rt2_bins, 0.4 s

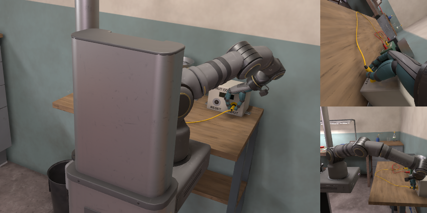R 571 -63 847, 11 10 -99, -8 99 9, 12, tips 13 28 105, 18 53 106, 4 52 106. Base. Camera -707 -319 1381, 84 37 -40, 43 -90 7

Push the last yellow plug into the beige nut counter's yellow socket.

0 128 128 128 128 128 128 178 128 124 128 128 131 128 128 132 128 128 128 128
